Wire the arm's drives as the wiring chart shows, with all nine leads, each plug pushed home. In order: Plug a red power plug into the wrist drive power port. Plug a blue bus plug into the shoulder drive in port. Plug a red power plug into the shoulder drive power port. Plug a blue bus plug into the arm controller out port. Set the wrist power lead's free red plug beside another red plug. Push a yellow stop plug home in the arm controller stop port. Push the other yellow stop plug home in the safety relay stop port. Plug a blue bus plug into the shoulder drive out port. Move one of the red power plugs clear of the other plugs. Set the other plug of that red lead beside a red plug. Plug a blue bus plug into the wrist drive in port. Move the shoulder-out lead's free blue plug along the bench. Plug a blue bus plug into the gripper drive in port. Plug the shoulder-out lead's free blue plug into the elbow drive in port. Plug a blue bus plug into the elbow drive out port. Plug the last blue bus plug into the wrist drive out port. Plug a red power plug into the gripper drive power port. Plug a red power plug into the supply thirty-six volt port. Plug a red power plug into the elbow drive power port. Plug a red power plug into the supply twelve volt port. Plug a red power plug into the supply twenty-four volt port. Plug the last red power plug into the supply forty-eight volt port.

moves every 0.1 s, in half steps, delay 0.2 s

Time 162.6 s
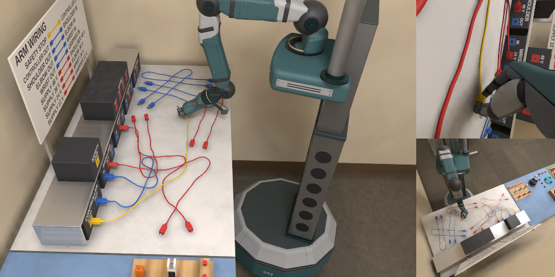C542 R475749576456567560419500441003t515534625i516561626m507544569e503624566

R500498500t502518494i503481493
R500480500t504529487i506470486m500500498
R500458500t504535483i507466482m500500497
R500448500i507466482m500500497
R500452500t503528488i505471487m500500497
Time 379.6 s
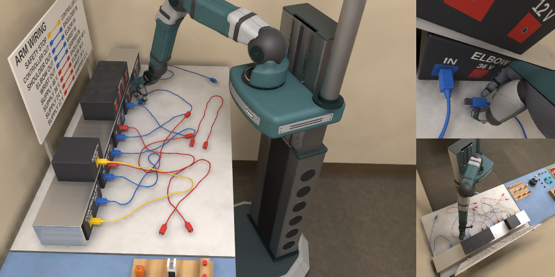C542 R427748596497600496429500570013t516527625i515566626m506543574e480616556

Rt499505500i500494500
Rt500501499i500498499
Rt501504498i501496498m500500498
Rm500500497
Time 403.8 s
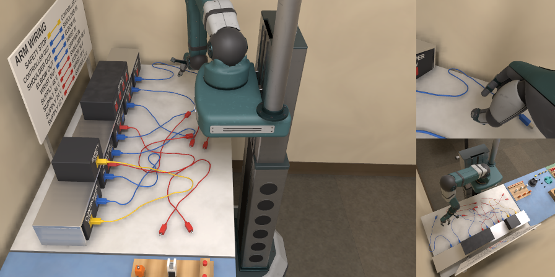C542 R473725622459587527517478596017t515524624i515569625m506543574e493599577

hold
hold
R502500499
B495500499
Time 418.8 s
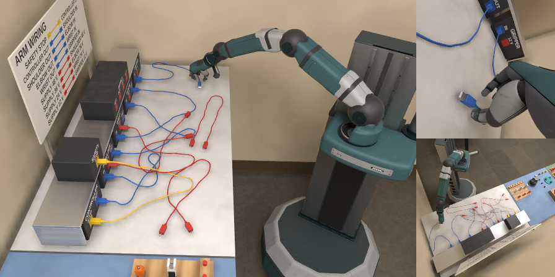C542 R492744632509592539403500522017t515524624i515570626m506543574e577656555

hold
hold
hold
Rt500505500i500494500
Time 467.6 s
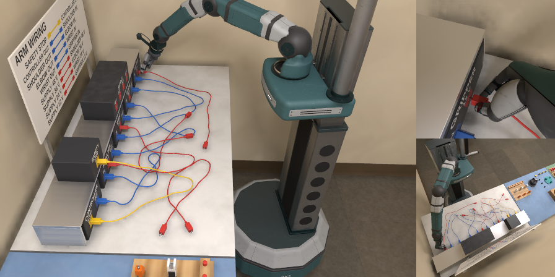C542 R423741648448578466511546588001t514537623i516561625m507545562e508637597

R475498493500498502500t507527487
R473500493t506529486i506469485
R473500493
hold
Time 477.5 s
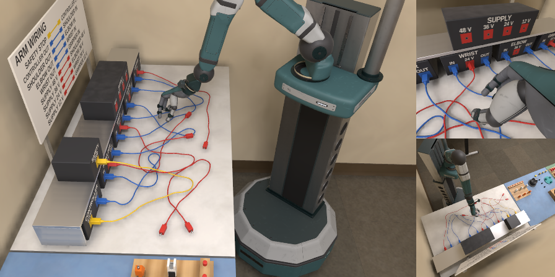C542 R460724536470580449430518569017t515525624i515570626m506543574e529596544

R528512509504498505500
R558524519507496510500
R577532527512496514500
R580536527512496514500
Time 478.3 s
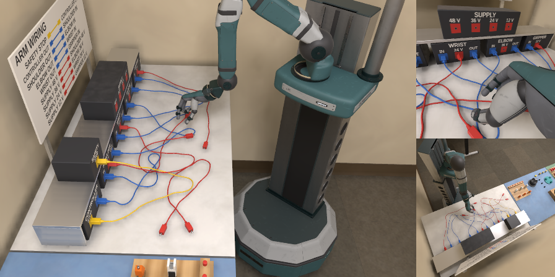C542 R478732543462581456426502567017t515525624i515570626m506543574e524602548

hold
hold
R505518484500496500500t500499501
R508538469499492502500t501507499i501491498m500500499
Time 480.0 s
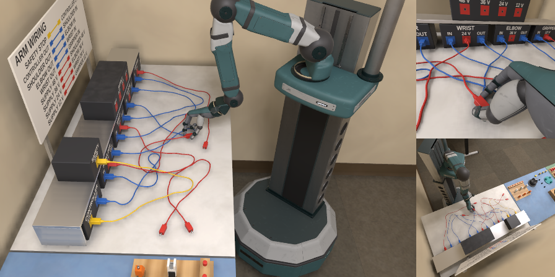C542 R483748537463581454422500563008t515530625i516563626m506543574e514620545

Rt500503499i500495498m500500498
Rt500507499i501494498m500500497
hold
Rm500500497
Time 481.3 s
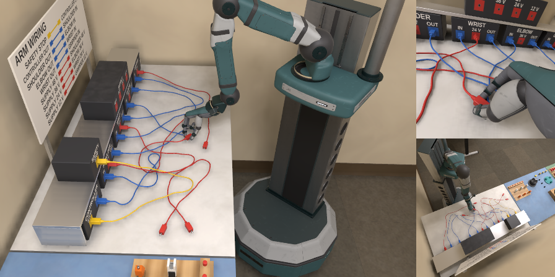C542 R482748535476589461414500552005t515532625i516560626m506543569e516616544

R495498476531458488500
R495498476530456490500
R495500476530456493500
R498500476530456497500
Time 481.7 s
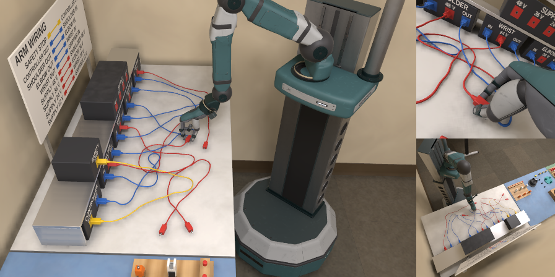C542 R482748531494597478403500524005t514532625i516560626m506543569e519610541

R500502477528456499500t502505499m500500499
R500502483529456502500
R501502488528458503500
R502504491528460506500
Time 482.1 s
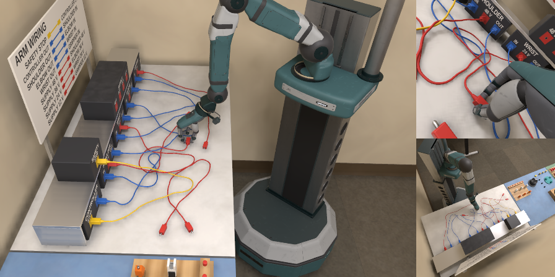C542 R482748528500600499400500491005t515532625i516559626m506543569e521608537

R502506494527460508500
R505508494527460510500
R506508495528460513500t498505499
R507510498528462516500
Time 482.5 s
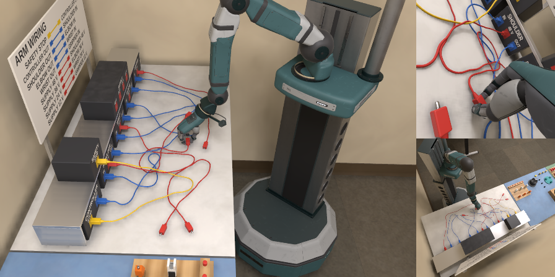C542 R482748527492598518408500461005t517532625i516560626m506543568e521608534

R506510499527464518500
R507510498527464520500
R507510498528466523500
R507510498527468528500
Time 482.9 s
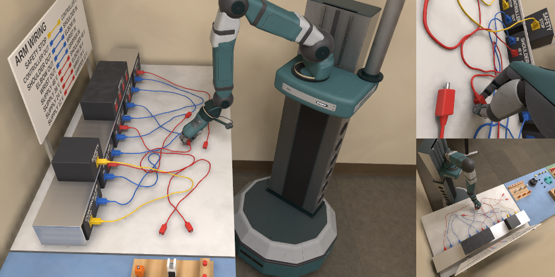C542 R482748527473591533422500437004t515532625i516560626m506543568e520610532

R508510496525472526500
R507508498515482516500
R503506500505494506500
hold
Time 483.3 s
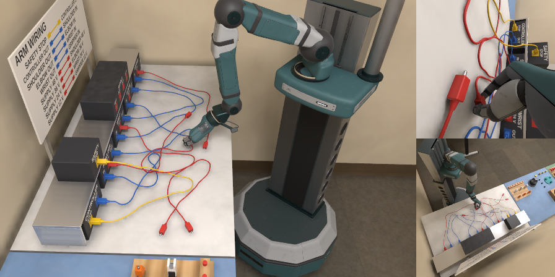C542 R483748527449577540438500421005t515532625i516560626m506543568e517617529

hold
Rt501508498i501492498
R500502500t503518494i503483494
R496482502t504529488i505472487m500501498
R491460506500502500500t505533484i507468483m500500497
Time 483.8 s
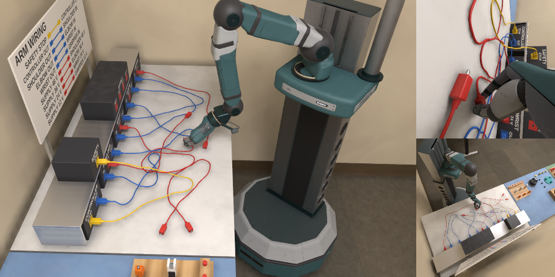C542 R483748527448575540439500421004t515532625i516560626m506543568e516618529

R490448507t504533484i506467483m500500497
R490452507500502500500m500500497
R492470504t504532485
Rm500501498
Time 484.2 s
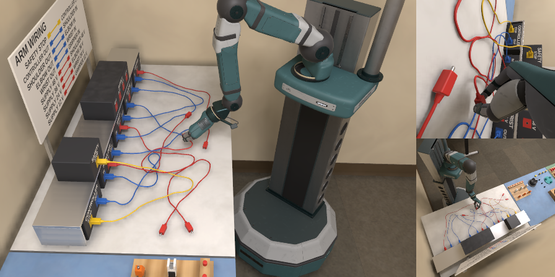C542 R481742527448575541439500421002t515534624i516559626m507544566e520611530

hold
hold
R480484510511496496500
R459468522524488488500
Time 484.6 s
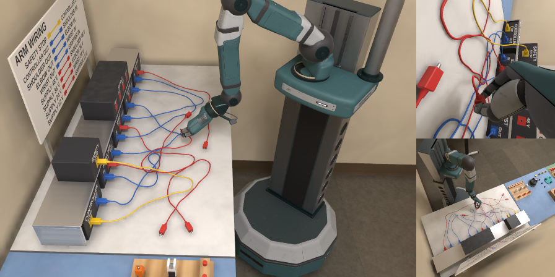C542 R480738528448575541438500421002t514534624i516559626m507545563e522607531

R443456530532482484500
R435448534534478481500
R431444536536476479500
R431442536534474478500t507532485
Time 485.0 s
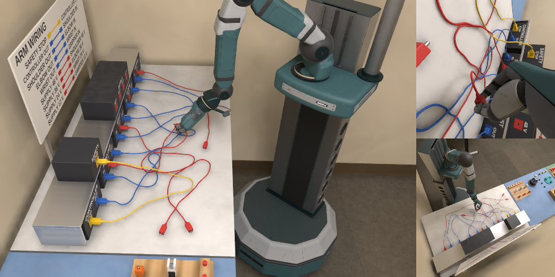C542 R473732532450572548445516418002t514535624i516559626m507545563e526600534

R431444539532472477500
R430444540530470477500
R431444539528468476500
R433444540525468476500
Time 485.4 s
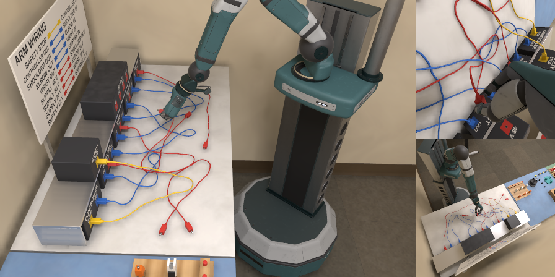C542 R458720540450566556466544417002t514535624i516559626m507545563e532592538

R441450536521470478500
R448458533517474480500
R457466528514478485500
R469474522508482489500
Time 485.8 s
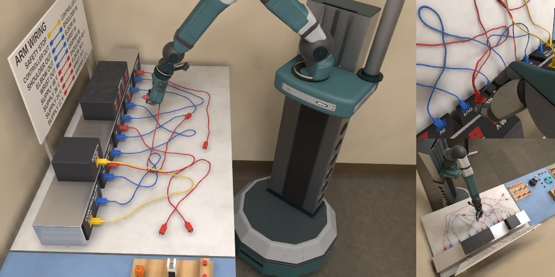C542 R444708547448564556494563422002t514535624i516559626m507545563e532593542

R483484512505490494500
Rt508532485
hold
hold
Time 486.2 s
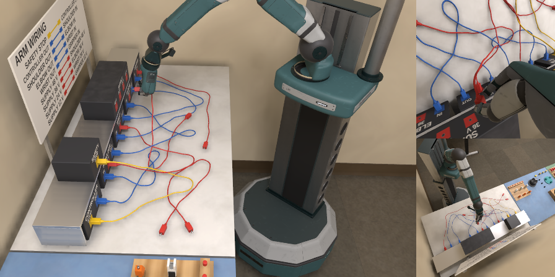C542 R437703551446565554510568428002t514535624i516559626m507545563e530595543

hold
hold
hold
hold
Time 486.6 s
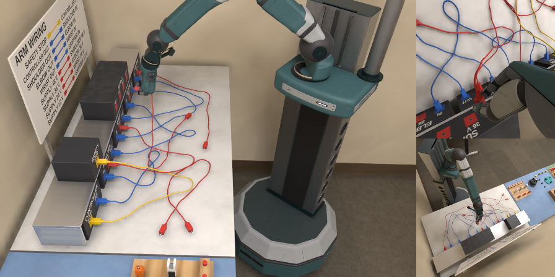C542 R437703551446565554510568428003t517534624i516558626m507545563e530595543

hold
hold
hold
hold
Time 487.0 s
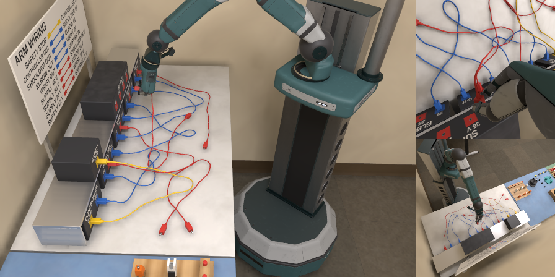C542 R437703551446565554510568428003t518534624i516558626m507545563e530595543

hold
R486518509499504494500t503533484
R471536518498506489500
R465546524498506486500
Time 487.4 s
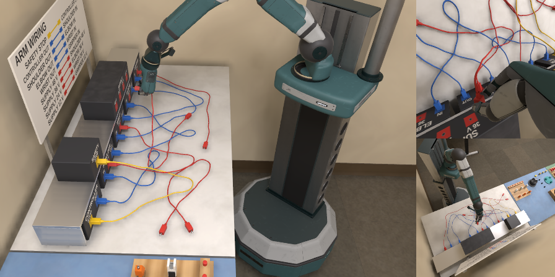C542 R436703551446565554510568428003t518534624i516558626m507545563e530595543

R466544522500506487500
R464540521498506489500
R463536520498506489500
R463524512
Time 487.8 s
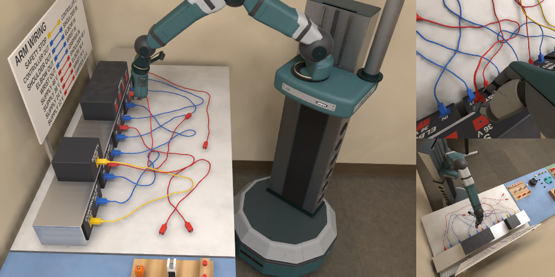C542 R429712556456570556513567427002t517534624i516558626m507545563e521606545

R471510506500502497500
R484500501
hold
hold
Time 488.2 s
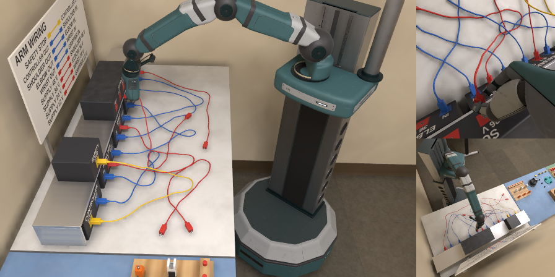C542 R423717558461573557514566426002t517534624i516558626m507545563e515618546

hold
R498498499502494501500t502532485
R497498500503492502500
R494498501502494501500
R494500501
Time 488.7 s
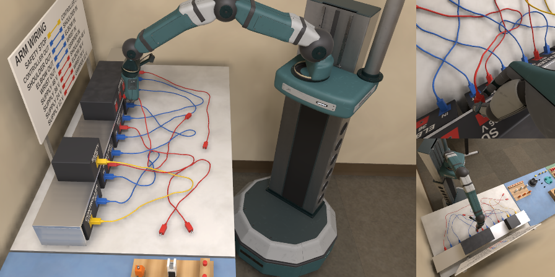C542 R422717558460572556515566426002t517534624i516559626m507545563e515619546

R494500501
R493500500
R492502501
R490504503
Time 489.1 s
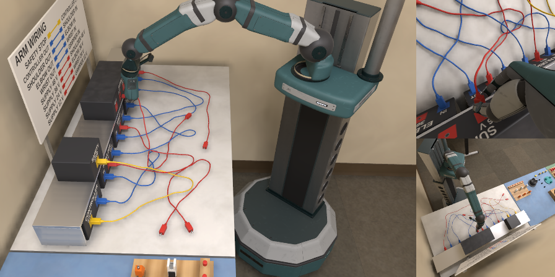C542 R421716558458572556516566427002t517534624i516559626m507545563e514620546

hold
R495504504
hold
hold
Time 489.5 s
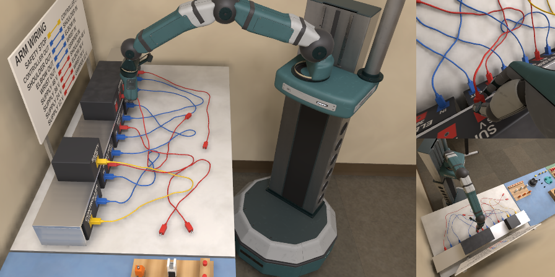C542 R421717558458572556517566427002t517534624i516559626m507545563e514621546

hold
R491500506
R488500506
R486500505
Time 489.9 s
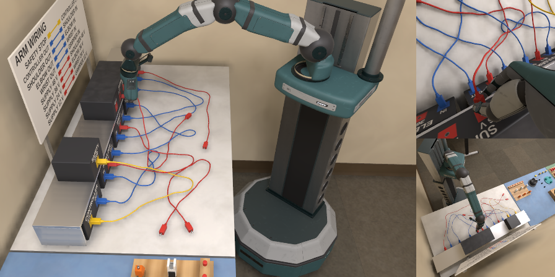C542 R421717558458572556516566427002t517534624i516559626m507545563e514621546

hold
hold
hold
R486500505
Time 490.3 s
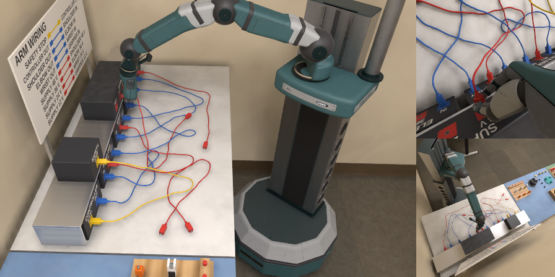C542 R420717559458572556517566427002t517535624i516559626m507545563e514622547

R481500506
R478500506
R476500505t499531485
R479500504
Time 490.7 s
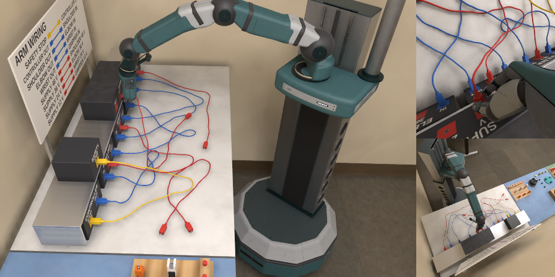C542 R419716559458572556517566427002t519535624i516559626m507545563e513623547

R476498505t500531485i506466482
hold
R480500503
R488500503
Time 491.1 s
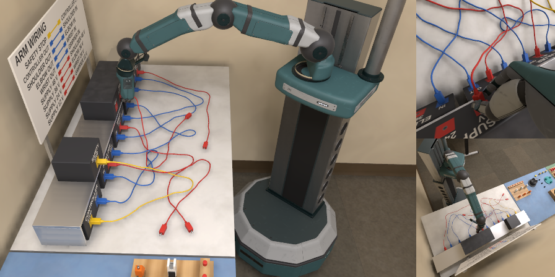C542 R417716559459572556517566427001t522537623i516560626m507545563e512626547

R493502502
R497502500
R497502500
R497502500
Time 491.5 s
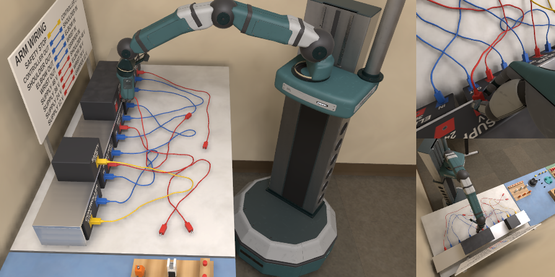C542 R418717559458572556517566427001t522537623i516560626m507545563e512625547

hold
hold
R500500500
hold
hold
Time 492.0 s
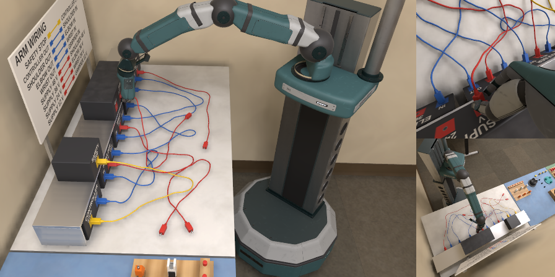C542 R418717559458572556517567427001t521536623i516560626m507545563e513624547

hold
Rt500526489i506470486
Rt499511497i502487496
Rt500499500i500501500
Rt500498500i500503500
R497502500t500496500i500504500
Rt498489500i500510499m500500502
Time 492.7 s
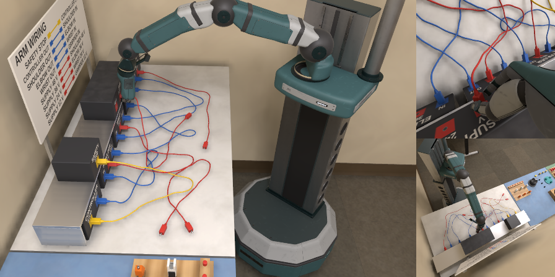C542 R418716559458571556516567427004t521535624i515561626m507545563e513624547

Rt495488500i500509499m500499507
Rt495493500i499505499m500500505
Rm500500506
Rt498501500i500499500m500500505
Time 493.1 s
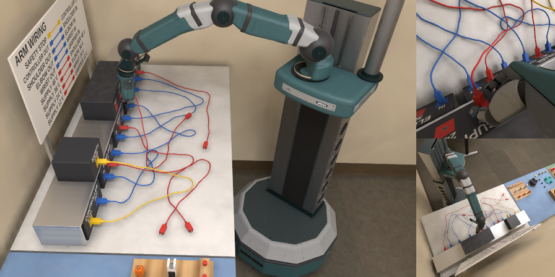C542 R418717559458572556516567427018t518524624i515570625m507544567e513624547

R503498500m500499504
R523492500m500500503
R551482498i500499500
R572468497500502500500
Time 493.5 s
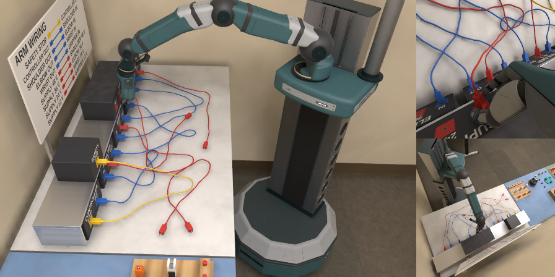C542 R418717559458572556516567427018t515524624i515570625m507544573e513624547

R584456495499504502500
R593468492497510500500
R602488491497514500500
R606502492496516502500
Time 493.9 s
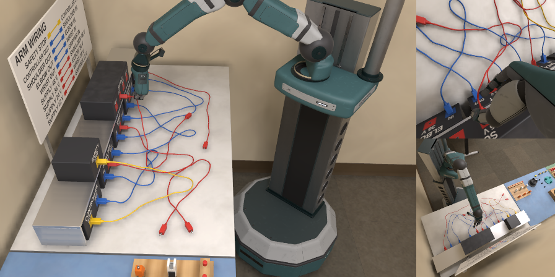C542 R434709558458571556514566427018t515524624i515570625m507544574e521607546

R606506492496516502500
R606506492494516501500
R606506492494516501500
R606508492494516501500
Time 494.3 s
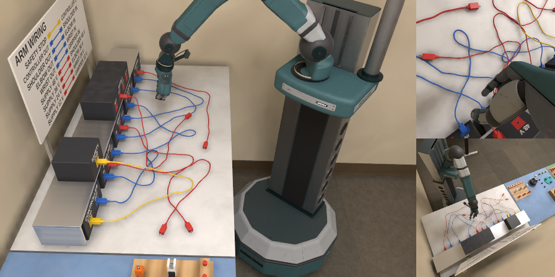C542 R456710557463572559504564424018t515524624i515570625m507544574e533592546

R606508492494516501500
R604506491496516502500
R606506492496516502500
R606506492496516502500
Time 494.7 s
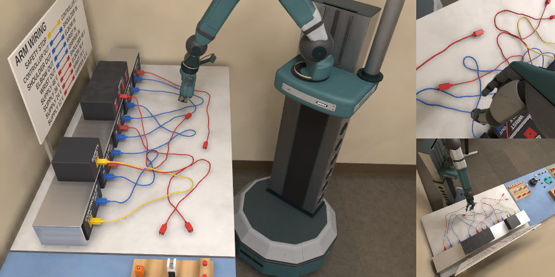C542 R479711556469574560494562421018t515524624i515570625m507544574e544583545

R605508493494516501500
R594512495492526501500
R577516500489540502500
R546518505484550501500
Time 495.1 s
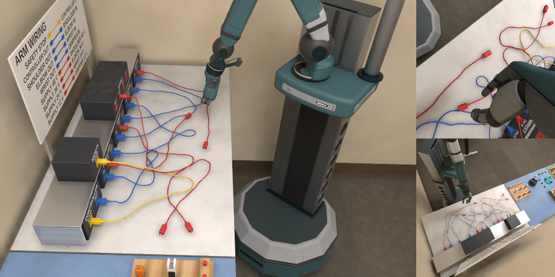C542 R502713554474575561483558421018t515524624i515570625m507544574e554576545

R516518509484554501500
R499520512483558500500
R496520512483558500500
R498520513484556501500
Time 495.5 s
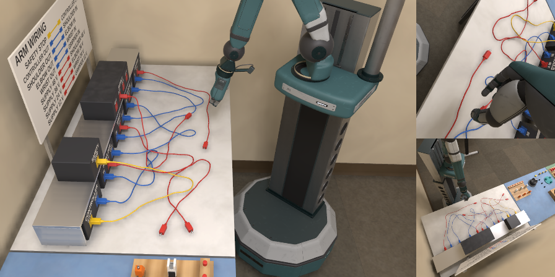C542 R511717556496582558453549427018t515524624i515570625m507544574e555576546

R498518513485556504500
R498518513485556504500
R499520514484556501500
R498520516484558501500
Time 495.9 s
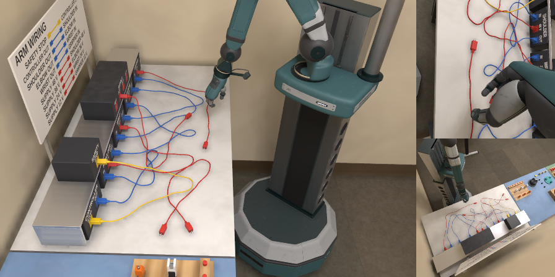C542 R511721558517588544426541447018t515524624i515570625m507544574e550579549

R498518516485558504500
R495518516485556506500
R490520517485556506500
R469518524486554512500
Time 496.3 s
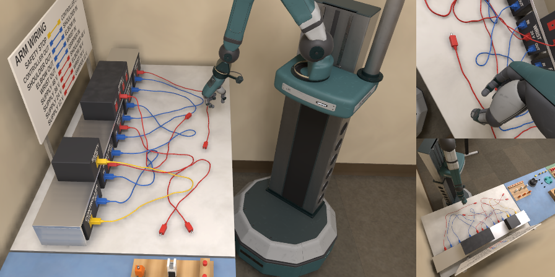C542 R511726560530592523409535479018t515524624i515570625m507544574e546582552

R444518531487552520500
R425516534490546527500
R411514536492540531500
R409512535492534531500
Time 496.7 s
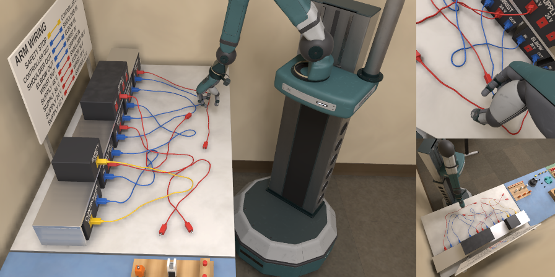C542 R502730564525597502404525513018t515524624i515569625m507544574e541586557

R413512533493530530500
R427510528492526527500
R442508521493520522500
R465504514496512515500
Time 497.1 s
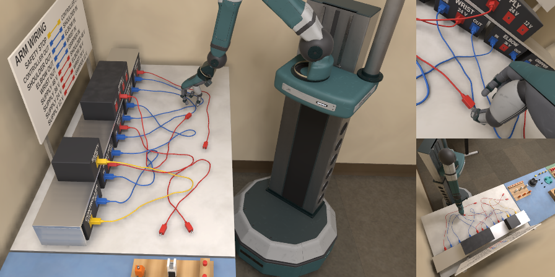C542 R483733570504600492407506536018t515524624i515569625m507544574e534593561

hold
hold
hold
R510520493500500500500t500504500i500496500
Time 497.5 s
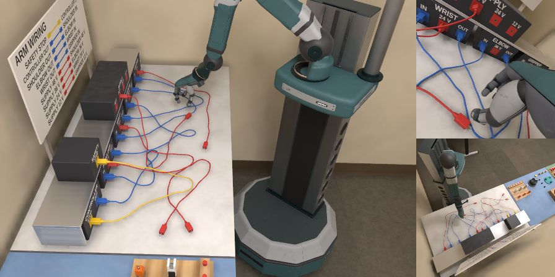C542 R476734573494599489410500543018t515524624i515569625m507544574e531597562

R519540484497502500500
R520552483i500496500
R515552486497502500500t500503499i500496499
R509544492t501513497i502486496m500500498
